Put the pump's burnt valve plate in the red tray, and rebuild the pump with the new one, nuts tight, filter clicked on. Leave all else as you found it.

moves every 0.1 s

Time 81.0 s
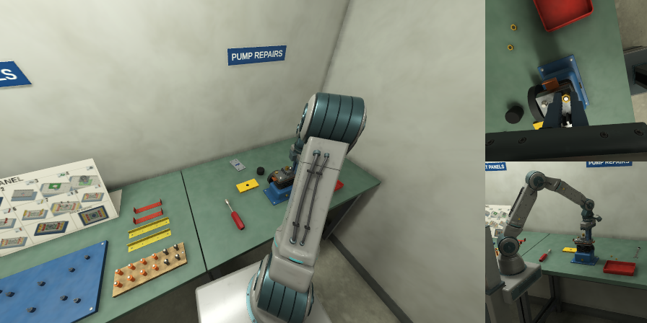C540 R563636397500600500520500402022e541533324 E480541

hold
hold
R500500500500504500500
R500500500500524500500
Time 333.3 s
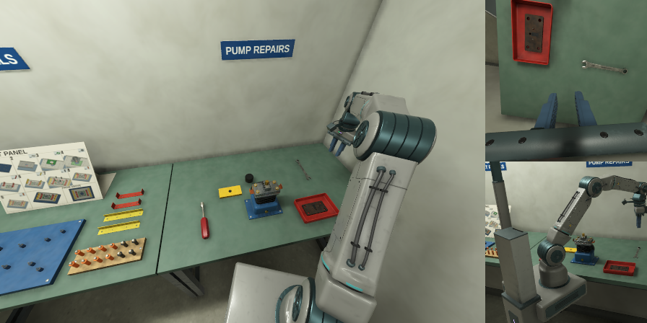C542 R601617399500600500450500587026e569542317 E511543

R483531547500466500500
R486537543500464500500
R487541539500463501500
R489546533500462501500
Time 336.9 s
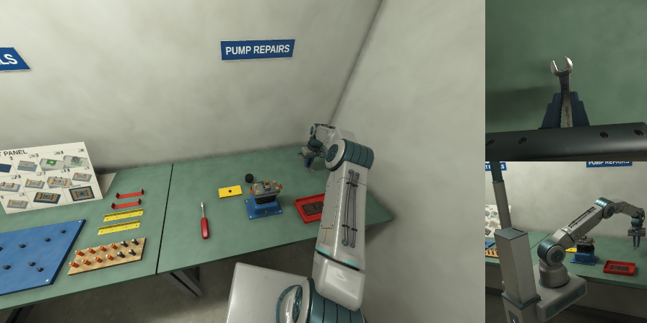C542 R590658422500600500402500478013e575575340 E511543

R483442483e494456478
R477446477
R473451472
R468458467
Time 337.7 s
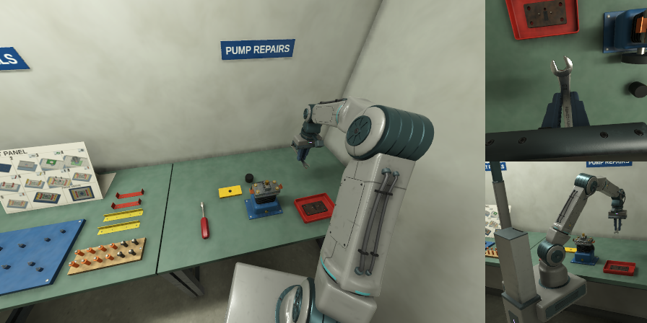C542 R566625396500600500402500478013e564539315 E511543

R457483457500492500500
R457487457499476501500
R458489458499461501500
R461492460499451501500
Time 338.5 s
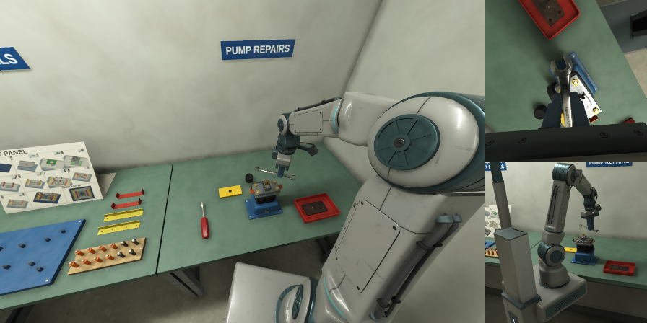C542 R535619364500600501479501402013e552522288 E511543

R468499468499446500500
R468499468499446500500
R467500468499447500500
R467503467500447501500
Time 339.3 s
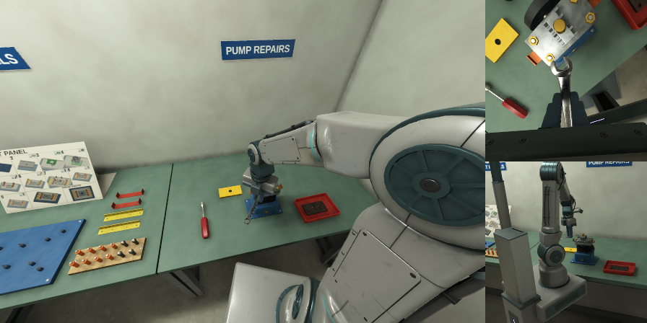C542 R512629340501600500593499463013e544519275 E511543

R494528495500479501500e512505523
R498516498500490501500
hold
hold
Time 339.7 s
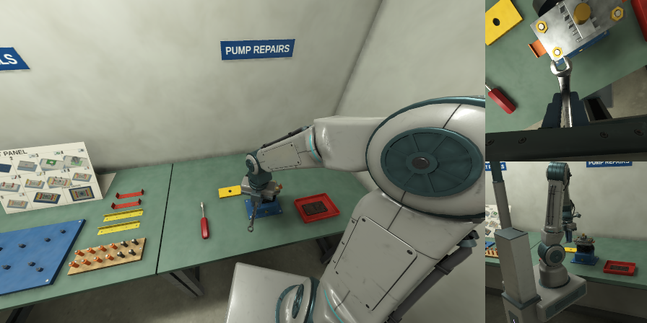C542 R511635340500600500597500476013e547520282 E511543

hold
R500499500500500500500
R500500501
R501502500500498500500
R502504500500497500500
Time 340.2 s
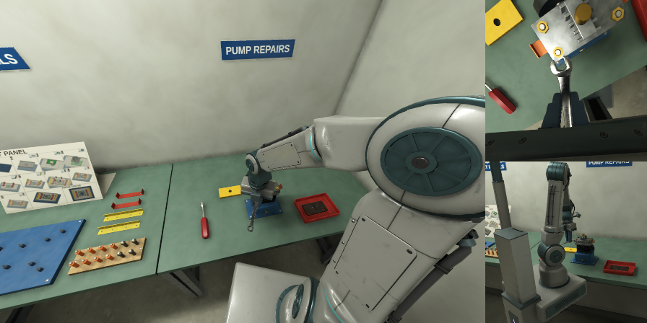C542 R512635340500600500597500476013e547520282 E511543

R503505500500497500500
R502504502500498500500
R501502504
R500500504
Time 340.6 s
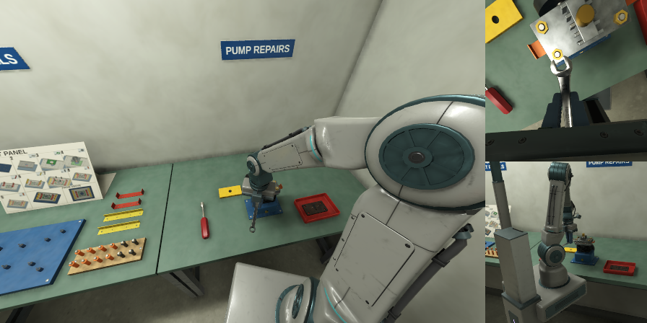C542 R512637340500600499598500479013e548521284 E511543

R499499504
R497499503501500500500
R496499503501501500500
R496499505501503500500
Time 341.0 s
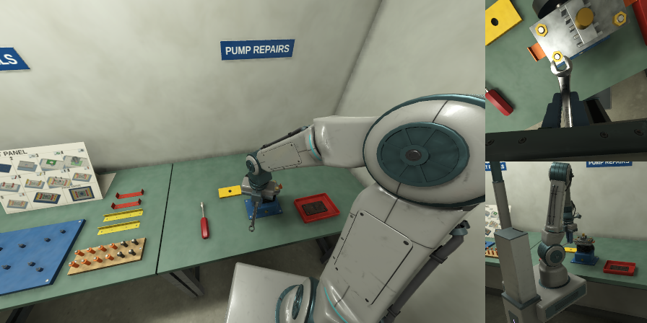C542 R512637341501600499597499477013e548521285 E511543

R496499507501504501500
R497500509501503501500
R498500511
R499500512
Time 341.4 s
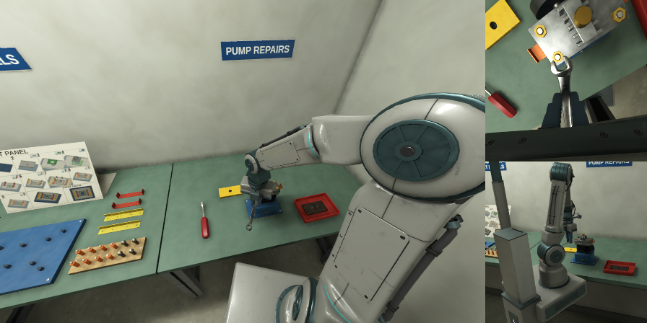C542 R511637342501600498596499472014e548522288 E511543

R499500502501500500500
hold
R500499502502499500500
R500499502
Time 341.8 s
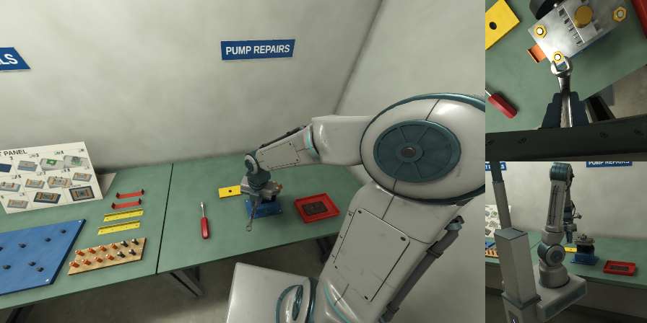C542 R511637341501600498596499472013e548522286 E511543

hold
hold
R502498499502496500500
R504498497502492501500
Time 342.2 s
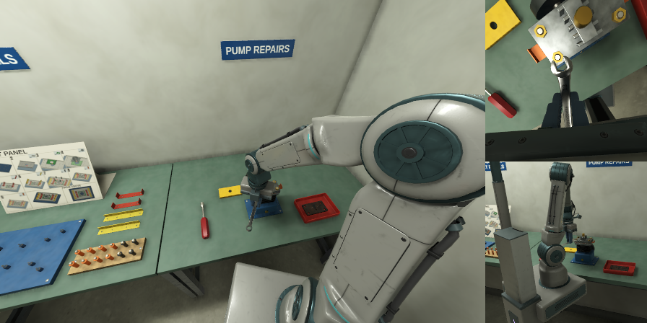C542 R512637341500600499597499474013e548521285 E511543

R503497496
R502496498
hold
hold
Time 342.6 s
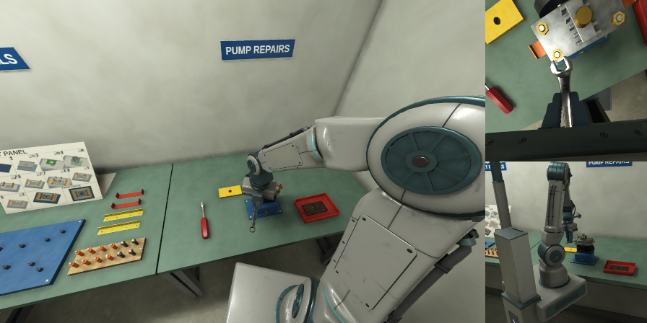C542 R513636340500600500598500479013e547520282 E511543

hold
R508501500500486500500
R516501500500473500500
R521502501500468500500
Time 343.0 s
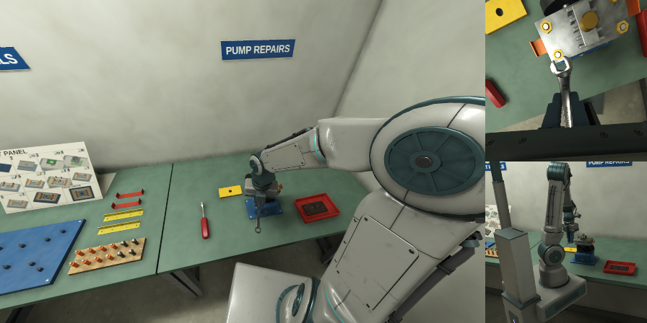C542 R515636340500600500600500497013e548520281 E511543

R518502501499472500500
R511501500499482499500
hold
hold
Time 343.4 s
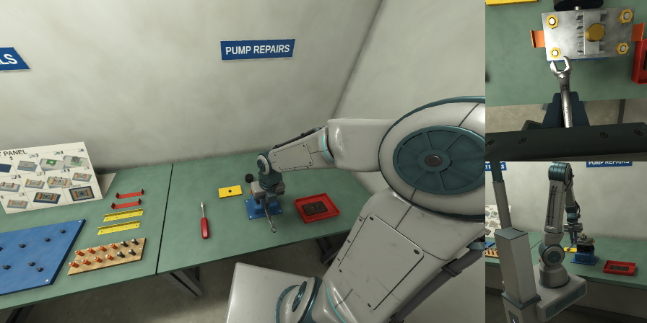C542 R520637340500600500597500524013e550520281 E511543

hold
hold
R500500501
R499500503
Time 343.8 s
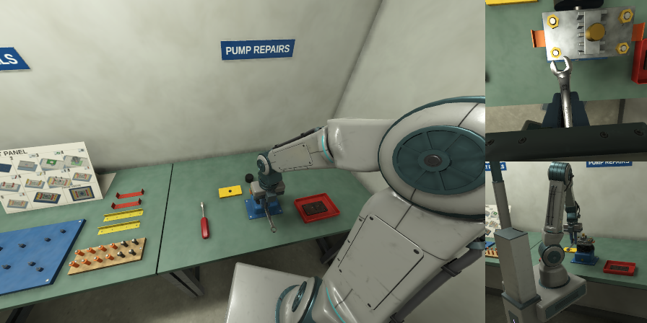C542 R520637341501600500597500523013e550520281 E511543

R498500504
R497500503
R497499501
R497499501501501500500
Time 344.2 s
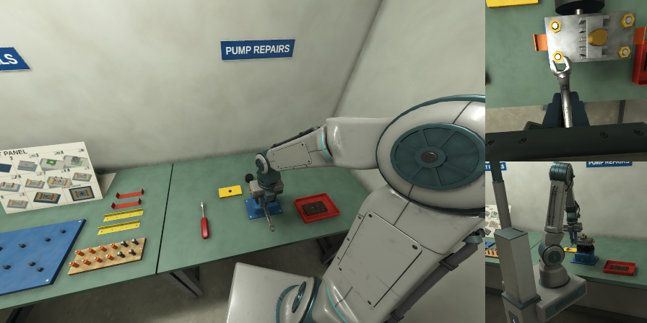C542 R519637342501600500597499523013e551521283 E511543

R496500501501503501500
R495500503500505501500
R495500505500505500500
R496500506
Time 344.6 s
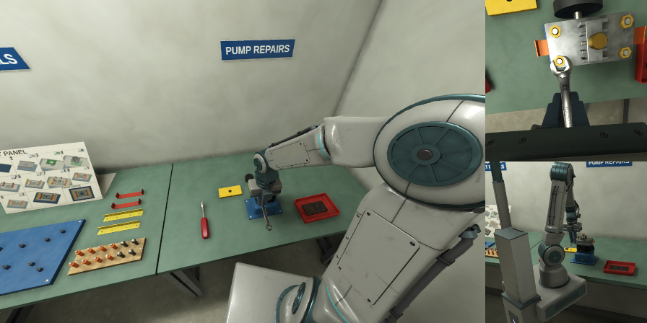C542 R518637343501600500599499517013e551521284 E511543

R498500504
hold
hold
R494499500500514501500
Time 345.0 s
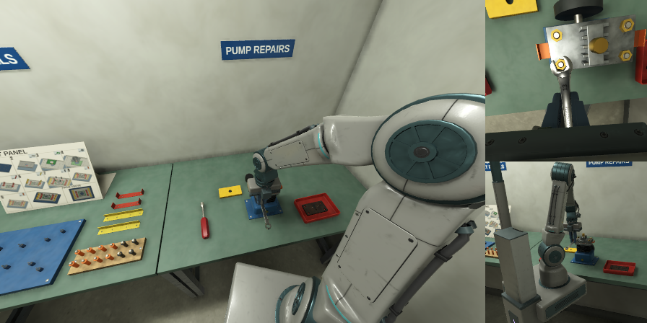C542 R517637344500600500599500516013e551522285 E511543

R487500500500529500500
R484500501500537500500
R484500502500537500500
R485500505500536501500
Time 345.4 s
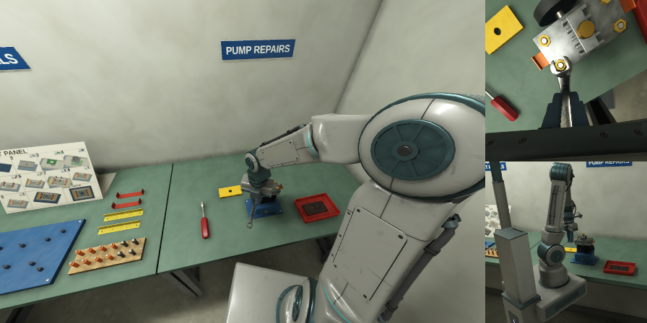C542 R511637344501600500594499467014e548522287 E511543

R485500507500537501500
R486500509500537501500
R487500510500537500500
R489500512500537500500
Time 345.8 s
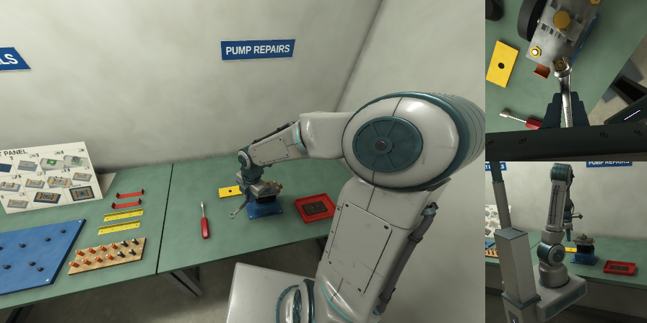C542 R505637347501600500566500425014e545523291 E511543

R490500514500538500500
R492500516500539501500
R494500517501539501500
R496500518501539500500
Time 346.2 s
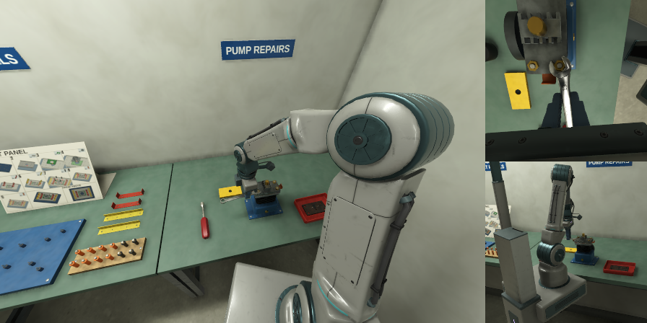C542 R502637353500600500521499402014e543525295 E511543

R498500518501539500500
R500500518501537500500
R502500517501535500500
R504500516501532500500
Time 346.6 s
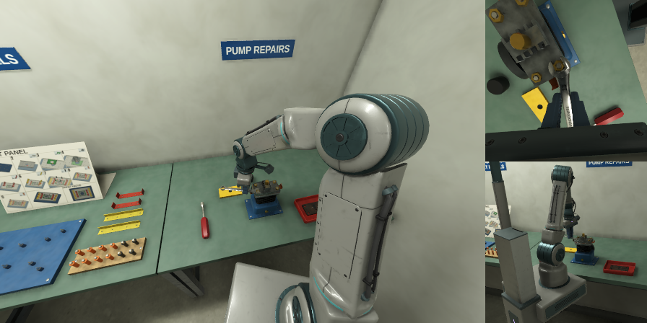C542 R502637359501600499476499403014e540526299 E511543

R505500515501530501500
R506500514501527500500
R507500513502524500500
R506500511502517500500
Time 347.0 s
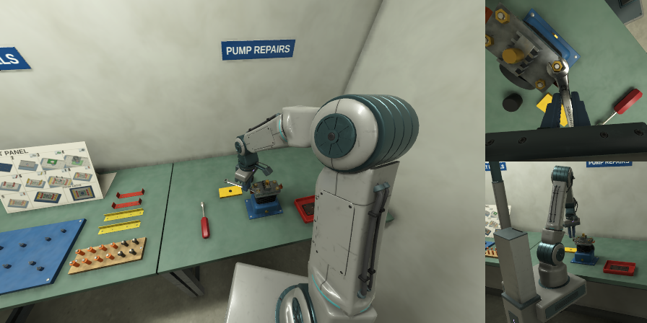C542 R503637362500600499448499414015e539527301 E511543

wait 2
R504500506
hold
R503500504502498500500
R500500499502486500500
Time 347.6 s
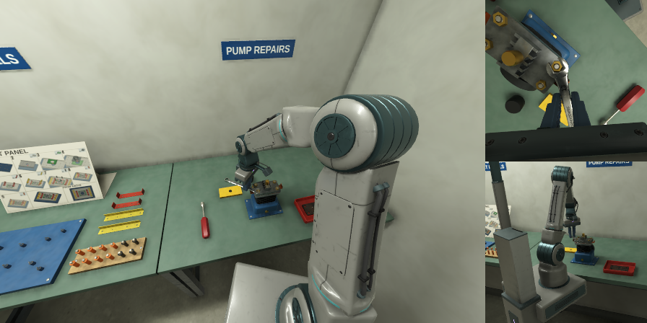C542 R503637362499600499448499415015e539527301 E511543

R498500497501482500500
R496500497
R494499499500496500500
R490498501
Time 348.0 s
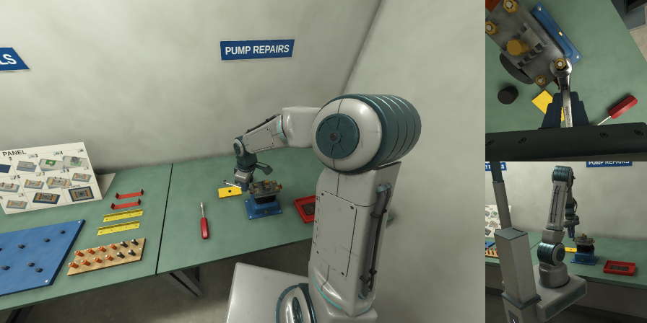C542 R501637361499600499462499407013e539527300 E511543

R491493498501494500500
R496486493501486500500
R502485484500473500500
R506490476500460500500
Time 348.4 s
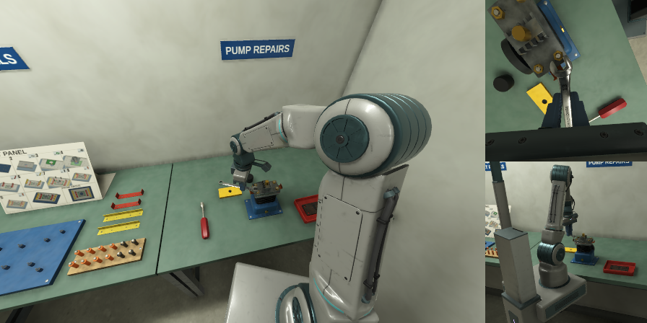C542 R499632358500600500480500402013e540525297 E511543

R507496472500450500500
R507499471500447500500
R506503474499452500500
R505510479499461500500
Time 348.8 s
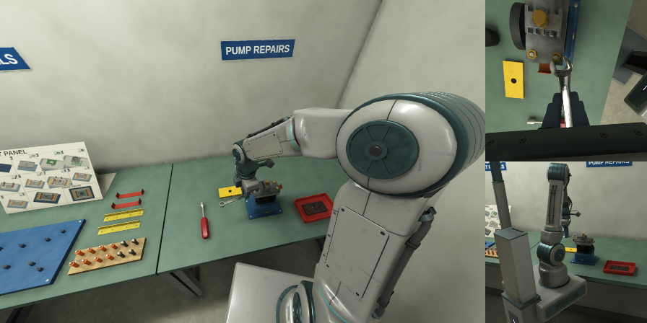C542 R502632347500600500547500412013e542522288 E511543

R503511486500474500500
R501506493500487500500
hold
hold
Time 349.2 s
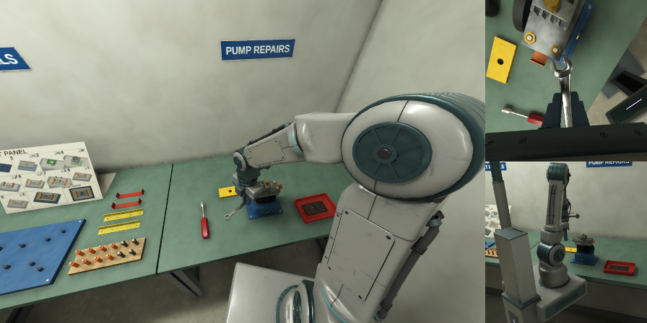C542 R502635343500600500567500426013e543522287 E511543

hold
R500501501500501500500
R500503502500503500500
R500504504500505500500
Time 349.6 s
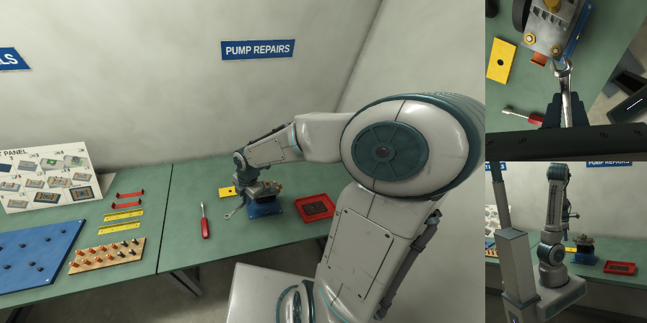C542 R502635344500600500566500425013e543522288 E511543

R500504504500505500500
R501503504500503500500
R502501504
R502500503
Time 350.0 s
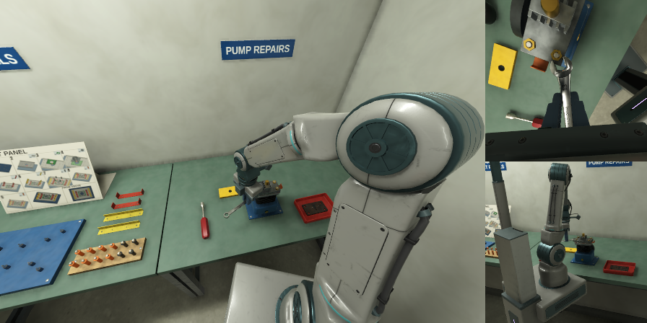C542 R503637345500600500562500422013e543523290 E511543

R501499503
R499500503500501500500
R499500503500503500500
R500500504501504500500
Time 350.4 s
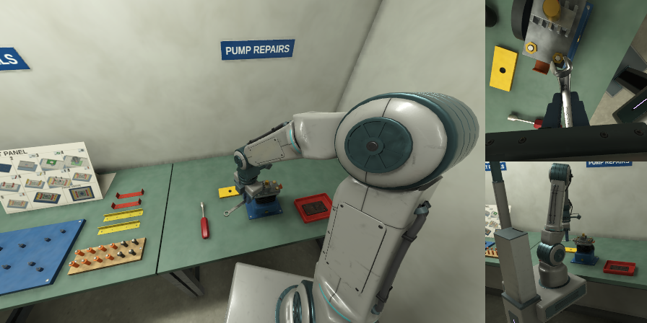C542 R503637346500600499560499420013e543523291 E511543

R501500505501505500500
R503500506
R504500505
hold
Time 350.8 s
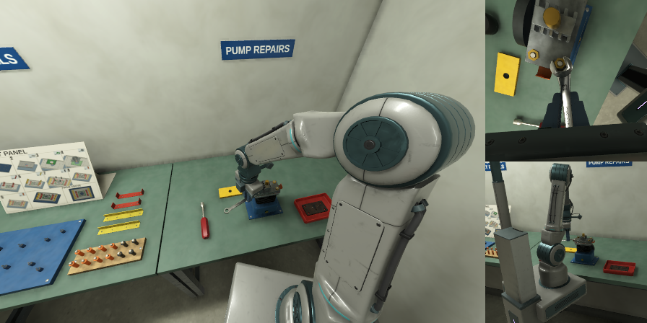C542 R504637348500600500557500418013e543523292 E511543

R501499501
R500499500500501500500
hold
hold
R500500501500503500500
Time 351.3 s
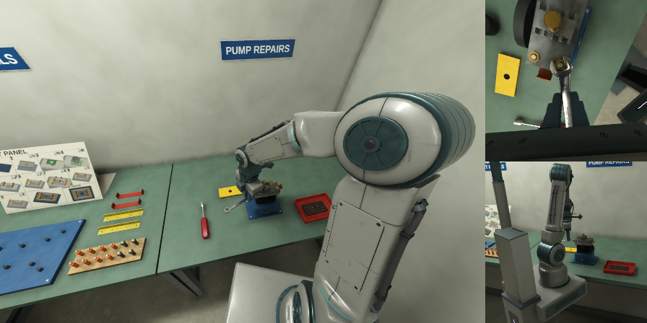C542 R504637349500600500556500417013e543523292 E511543

R498500503500508500500
R497500505500513500500
R496500507500516501500
R495500509501518501500
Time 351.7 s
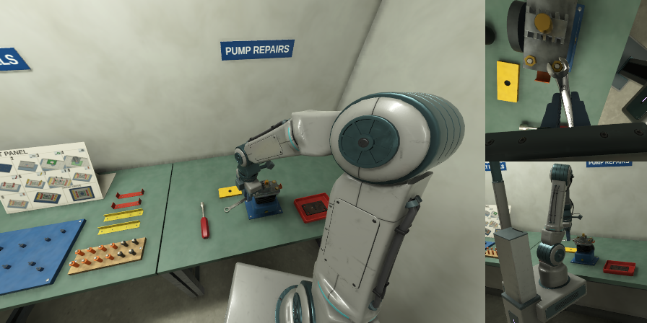C542 R504637350501600499545498411015e542524294 E511543

R494500511502519501500
R494500512502519501500
R494499512502519502500
R495499513502518502500
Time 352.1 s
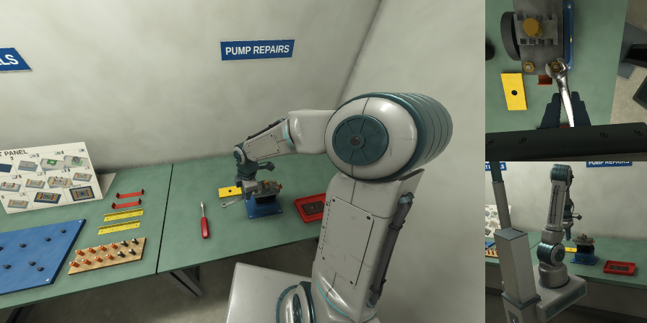C542 R502637351501600498527498404016e541525296 E511543

R495500513502518501500
R496500514503519501500
R496500515503519501500
R497499515503519501500
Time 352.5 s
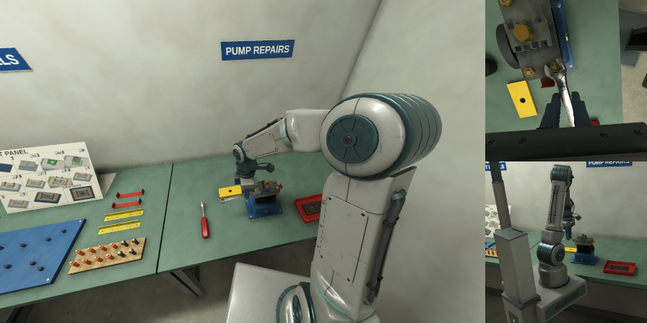C542 R502637354501600498508498400017e541525297 E511543

R497499516503519501500
R498499516503519501500
R498499517503519501500
R499499517503519501500
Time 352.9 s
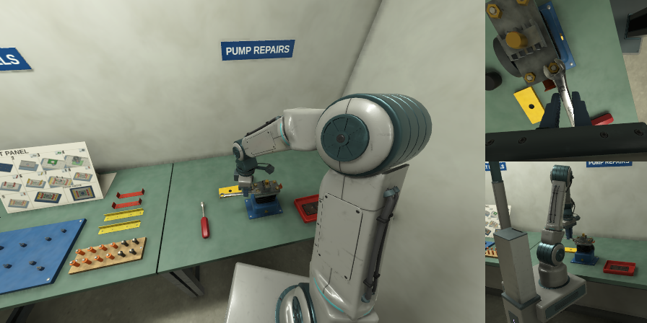C542 R502637356501600497488497401017e540526299 E511543

R500499518504519501500
R500499518504519501500
R501499518504519501500
R502499519504519501500
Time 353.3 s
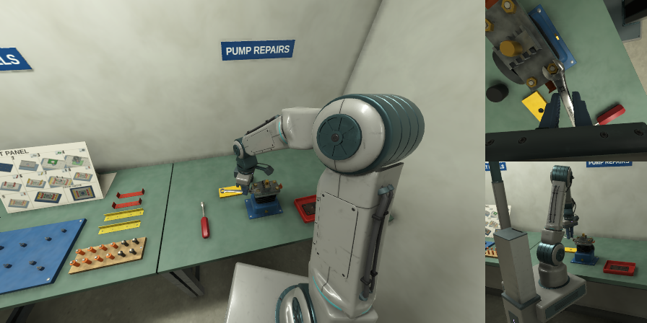C542 R502637358501600497470497405018e539527300 E511543

R503499519504520500500
R504500519504520500500
R505500520504520500500
R506499520504520500500
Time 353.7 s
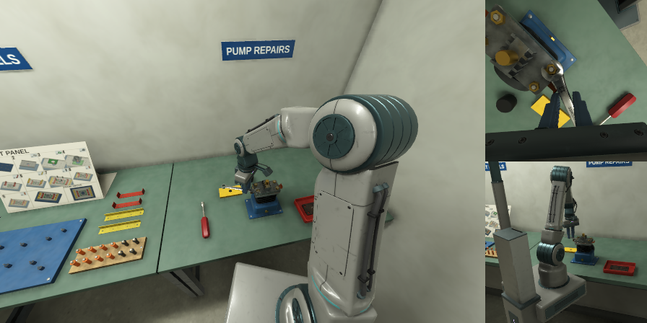C542 R502637360500600496452497412019e539527302 E511543

R507499520504520500500
R508499520505519500500
R509499520505520499500
R510499520505520499500
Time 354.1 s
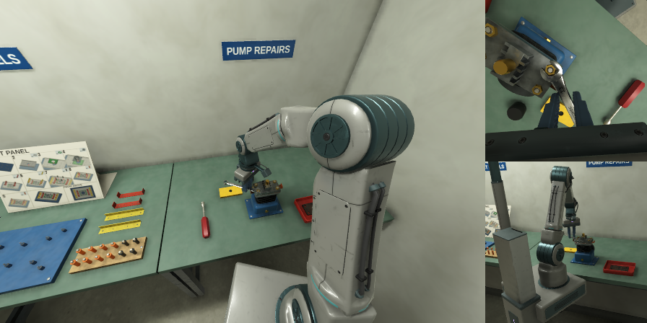C542 R503637362499600496436497423020e539527302 E511543

R512499520504520499500
R513499520504520499500
R514500520504521498500
R515500520505521498500
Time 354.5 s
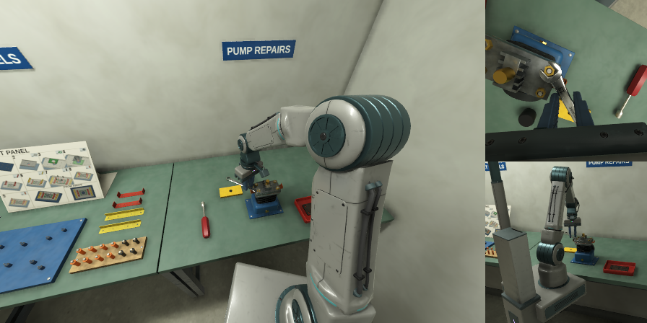C542 R504637364499600496423496437021e538528303 E511543

R516499520505521498500
R517499519505520498500
R502501503500501500500 B500500500
hold
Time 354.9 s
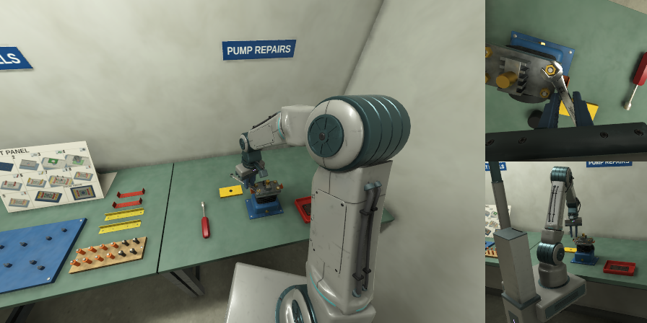C542 R505637364498600496419496442019e537528302 E511543

R500501499499497500500
hold
R501501500
hold
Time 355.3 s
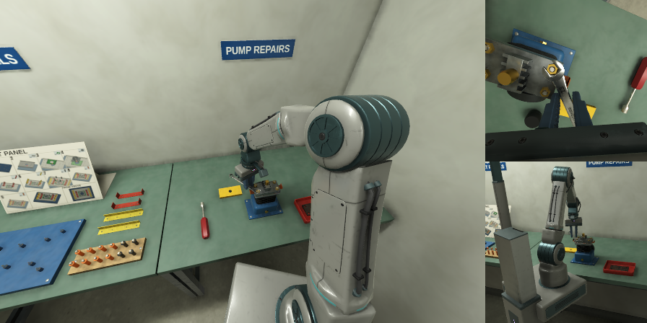C542 R504637364498600496419496441019e537528302 E511543

hold
R501501501502497500500
R502501502504488499500
R500501501504482499500
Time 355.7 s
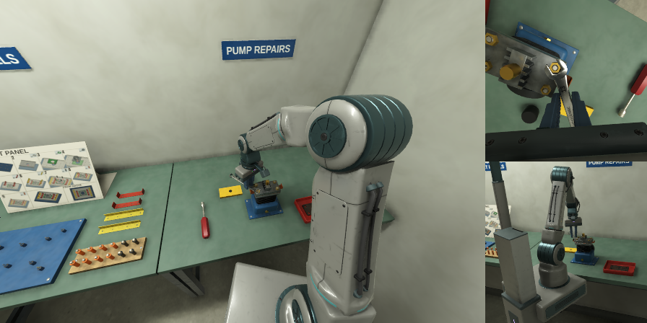C542 R504637364499600499428499431016e538528301 E511543

R498500497502480499500
R496500496500485500500
R494500497500493500500
R492499500
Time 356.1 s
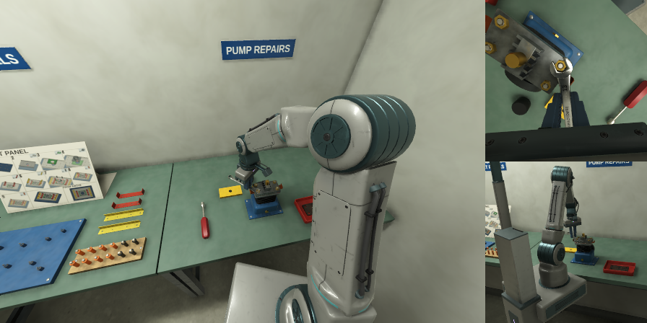C542 R503637364500600500441501419014e538527301 E511543

R489497502
R488490503500502501500
R494481501500505500500
R505470504500512500500
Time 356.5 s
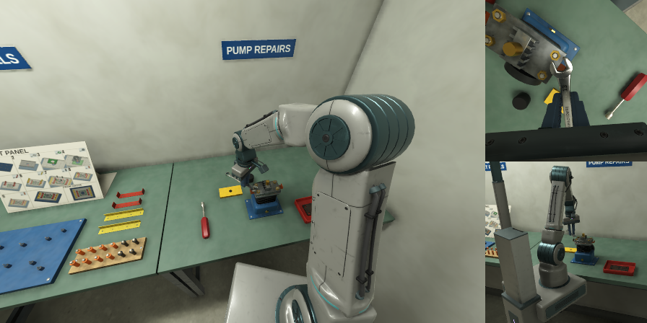C542 R500632364500600500437500422014e537527300 E511543

R516463509500520500500
R529466516500529500500
R540475522500535500500
R546487526500539500500
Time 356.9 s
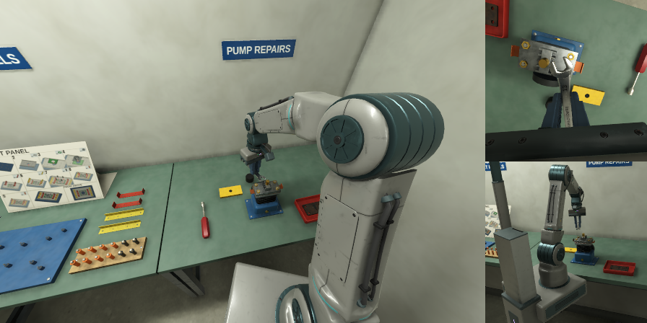C542 R513620372500600500411500454014e539525296 E511543

R549496528500540500500
R549504527500540500500
R547512526500539500500
R540522521500535500500
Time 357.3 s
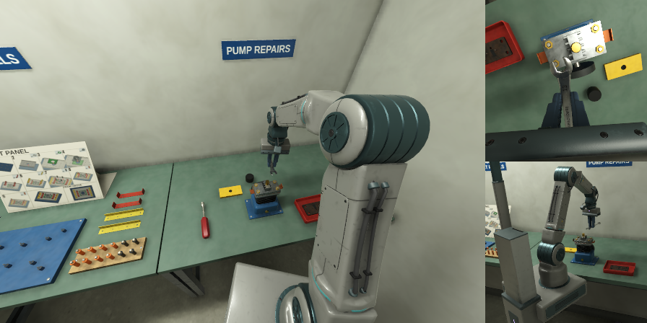C542 R532622383500600500400500508014e543528302 E511543

R529530516501530499500
R517531509501521499500
R508527505501513500500
R503518501500507500500
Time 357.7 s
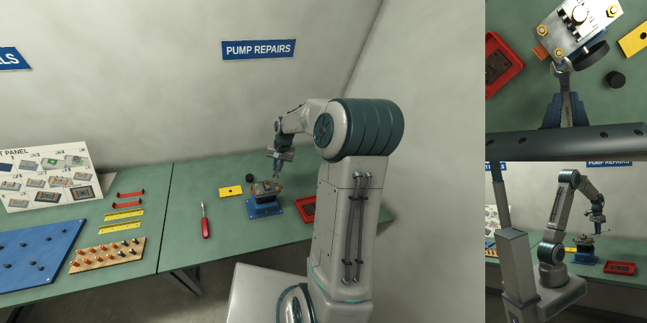C542 R538634386500600500406500535014e544532309 E511543

R501508500
hold
R500499500
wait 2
R500502499500502500500
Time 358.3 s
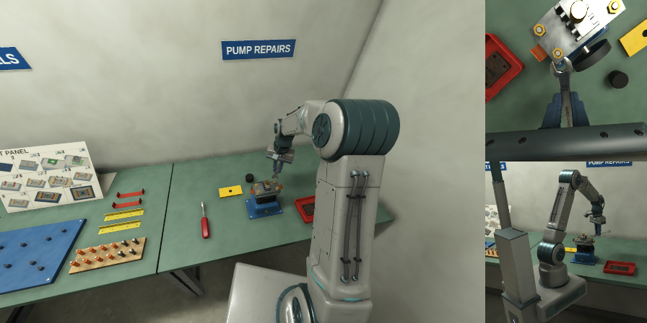C542 R538635386500600500407500536014e544533311 E511543

R500504499500503500500
R499504498
R499502496501501500500
R500500496
